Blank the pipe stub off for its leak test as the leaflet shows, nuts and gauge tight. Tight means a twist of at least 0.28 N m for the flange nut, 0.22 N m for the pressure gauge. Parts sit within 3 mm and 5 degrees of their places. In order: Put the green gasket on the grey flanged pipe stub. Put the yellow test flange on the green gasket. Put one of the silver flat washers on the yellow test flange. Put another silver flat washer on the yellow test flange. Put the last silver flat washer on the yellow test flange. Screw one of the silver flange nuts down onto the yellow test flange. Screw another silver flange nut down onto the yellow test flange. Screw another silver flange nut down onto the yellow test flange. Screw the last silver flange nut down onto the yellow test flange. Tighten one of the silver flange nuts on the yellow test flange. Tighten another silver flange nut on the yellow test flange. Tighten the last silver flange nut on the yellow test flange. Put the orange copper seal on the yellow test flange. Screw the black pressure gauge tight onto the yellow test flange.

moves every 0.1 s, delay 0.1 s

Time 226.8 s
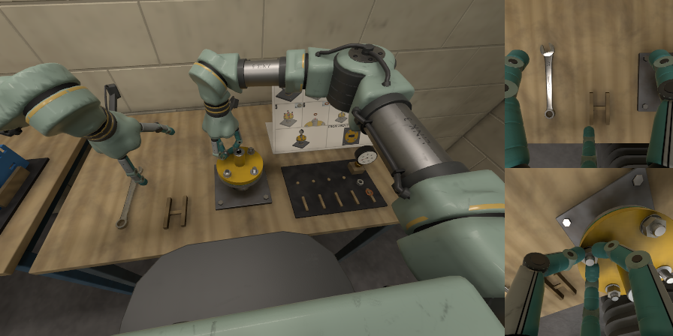C552 R477610351500600501563500422013t500486645i516503646m492510645e545544333 L428590334493588547580477556142t500582647i571459647m429459647e370533276 E492552

R501499499500503500500t502525484
R501499498499504500500t502525484i459494472m521470475
Rt502525484
R501499499499504501500t502525484i459495471
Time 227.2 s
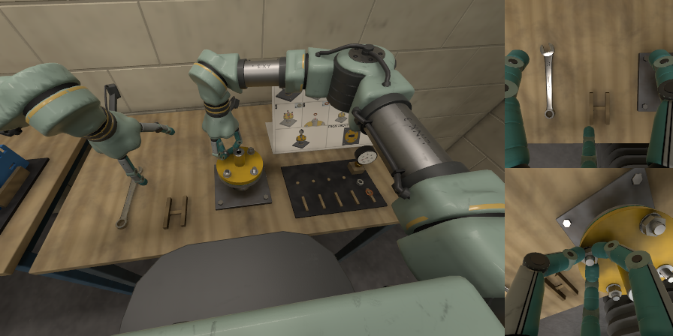C552 R477610351500600500560500420013t500486645i516504646m492510645e544544333 L428590334493588547580477556142t500582647i571459647m429459647e370533276 E492552

R501499499500503501500t502525484m520469475
R501499499500503501500t502525484i458495471
R501499498500503500500t502525484
R501499499500504500500t502525484i458496471m520468475
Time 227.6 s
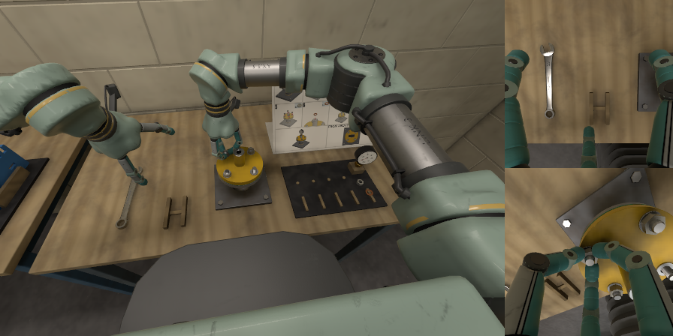C552 R476610351500600500559500419013t500486645i515504646m491510645e544544333 L428590334493588547580477556142t500582647i571459647m429459647e370533276 E492552

Rt502525484m519468475
R501499499500504501500t502525484m519467475
R501499499500500500500t503525484i458497471
Rt503525484
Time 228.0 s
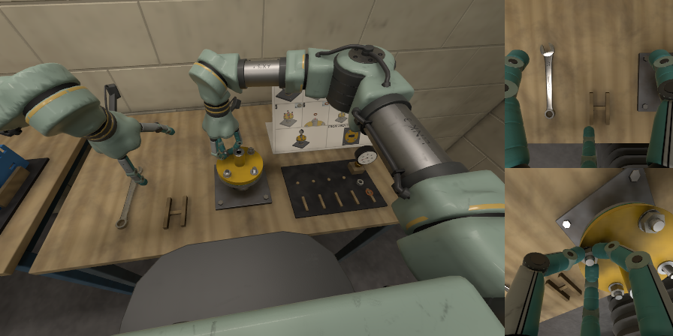C552 R477610351500600500556500417013t500486645i515504646m491510645e545544333 L428590334493588547580477556142t500582647i571459647m429459647e370533276 E492552

Rt503525484i457497471
Rt503525484i457497470m519466474
Rt503525484
R501499499500501501500t502518490i466494479m518475482
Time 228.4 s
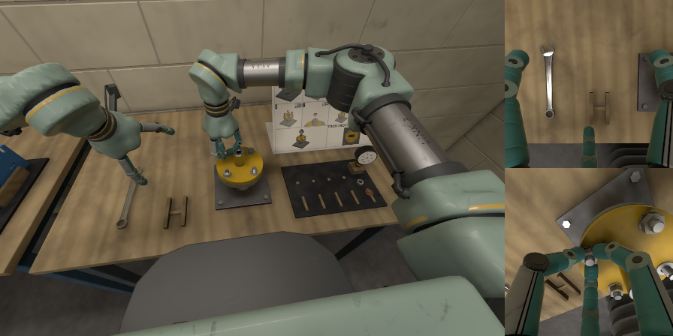C552 R477610351501600500558500419012t500486645i515505646m490509645e544544333 L428590334493588547580477556142t500582647i571459647m429459647e370533275 E492552

R501499499500498501500t501506497i490498496m506493496
R501499499500495501500t500499500i501500500m500501500
R502498499500492500500t500498500i502501500m499502500
R502498499500492500500t500497500i502502500m498502500
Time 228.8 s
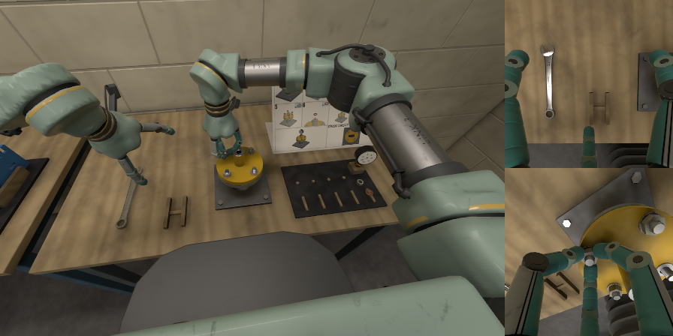C552 R476610351500600500562500421016t500484646i517506647m489510646e545544333 L428590334493588547580477556142t500582647i571459647m429459647e370533276 E492552

R503498499500494500500t500496500i503503500m496502500
R502498499t500493500i504505500m493503500
Rt500495501i503504500m493501501
hold
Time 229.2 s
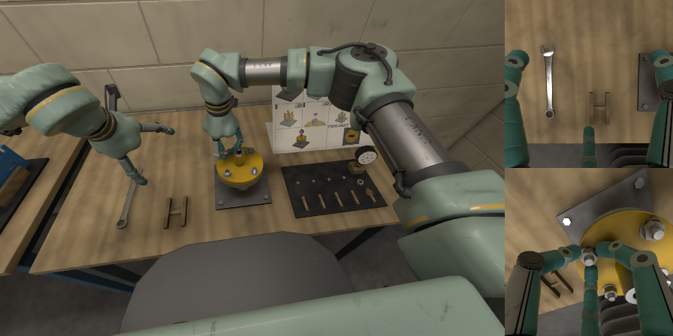C552 R477610351500600500567500426027t500478646i520509647m484512646e545543333 L428590334493588547580477556142t500582647i571459647m429459647e370533276 E492552

Ri500502500
R501496499t500499500m498500500
R501487499i500501500
R503475499
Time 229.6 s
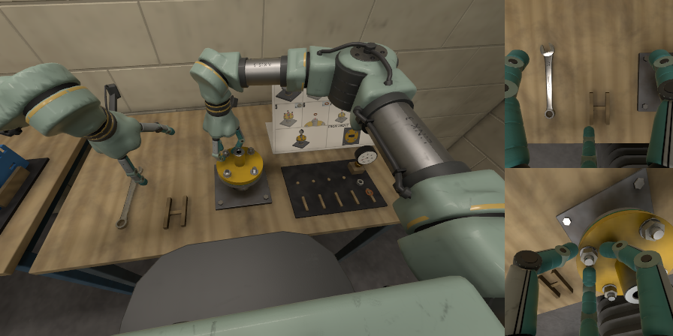C552 R477609351500600500567500426031t500476647i520512647m480512647e545542333 L428590334493588547580477556142t500582647i571459647m429459647e370533276 E492552

R507462499
R515457498501499499500
R532465496503497498500
R548479494505495497500
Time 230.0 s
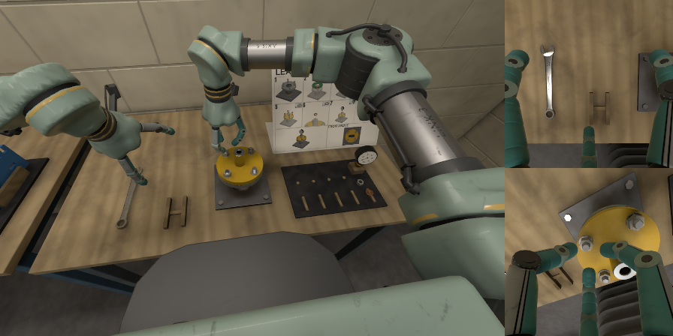C552 R480596351501600501567500426032t500476647i521512647m479512647e550533332 L428590334493588547580477556142t500582647i571459647m429459647e370533275 E492552

R559492493506495496500
R561498494506495496500
R561502494506495496500
R560506493506494496500
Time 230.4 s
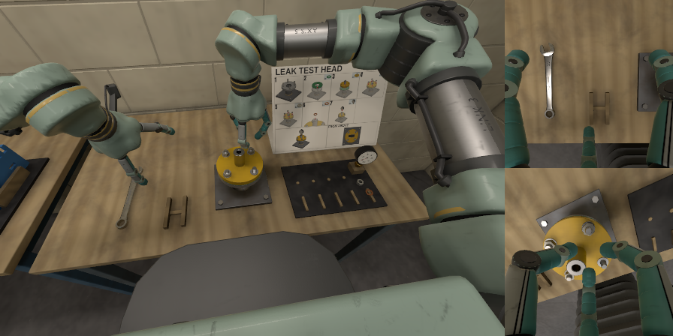C552 R498593350504600508571503430032t500476647i521512647m479512647e564529330 L428590334493588547580477556142t500582647i571459647m429459647e370533276 E492552

R559510493506494495500
R558514493506494495500
R558517494506495496500
R557519493506495496500
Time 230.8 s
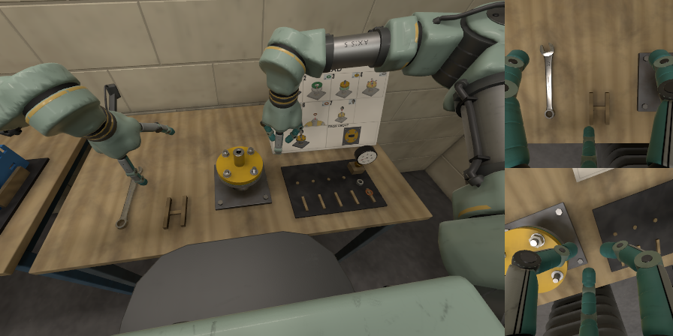C552 R522598348509598517577504437032t500476647i521512647m479512647e587530324 L428590334493588547580477556142t500582647i571459647m429459647e369533276 E492552

R557520493506495496500
R556521493506495496500
R557520494506495496500
R556520494507495496500
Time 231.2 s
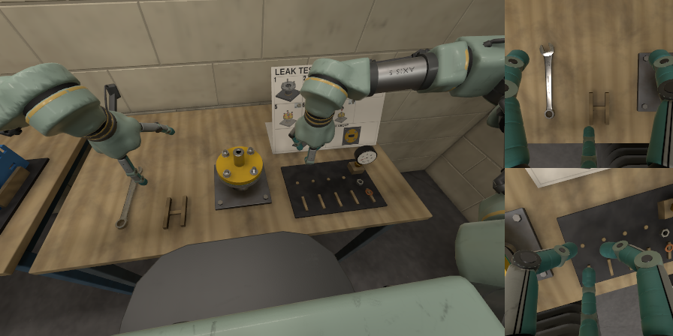C552 R542606346512596526581506442032t500476647i521512647m479512647e605534314 L428590334493588547580477556142t500582647i571459647m429459647e369533276 E492552

R556520493507495496500
R556521493506495496500
R556520493506495496500
R556520494506495496500
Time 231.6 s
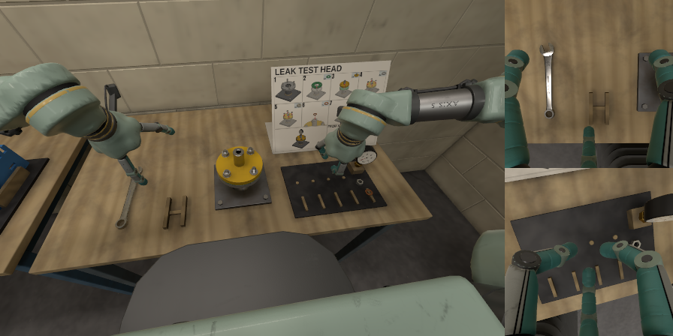C552 R563613345514593534585506448032t500476647i521512647m479512647e621540301 L428590334493588547580477556142t500582647i571459647m429459647e369533276 E492552

R553519494506495496500
R549518494506495496500
R540514495505496497500
R530510496504497497500
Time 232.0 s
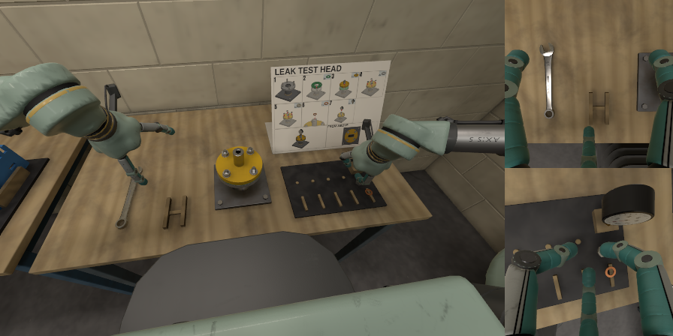C552 R582621344516589542589506454032t500476647i521512647m479512647e632547284 L428589334493588547580477556142t500582647i571459647m429459647e369533276 E492552

R517504498
R506501498
hold
hold
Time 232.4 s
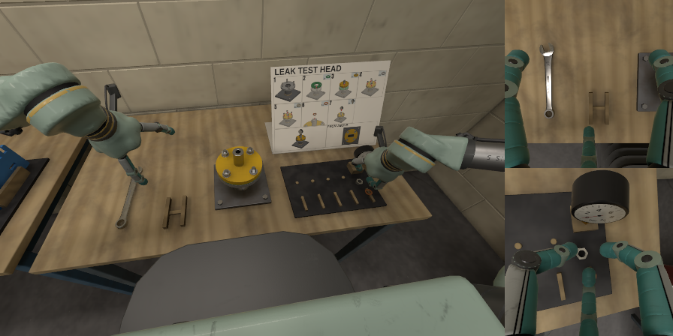C552 R588623343517588544590505456032t500476647i521512647m479512647e634549280 L428589334493588547580477556142t500582647i571459647m429459647e369533276 E492552

hold
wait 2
R499498499
R498498500
hold
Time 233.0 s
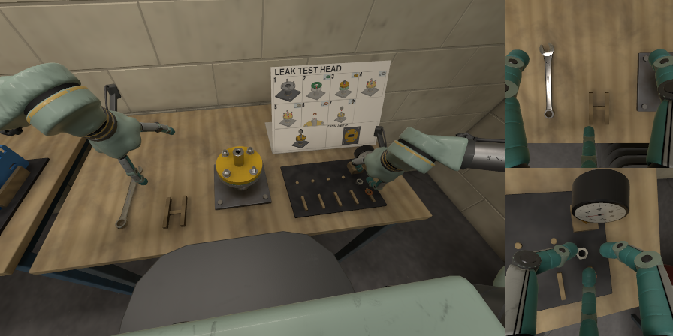C552 R588623343517588544590505456032t500476647i521512647m479512647e634549280 L428590334493588547580477556142t500582647i571459647m429459647e369533276 E492552

hold
hold
R500502499495500502500t500501500i499499500m501499500
R500505499491500504500t500505499i494497498m506497498
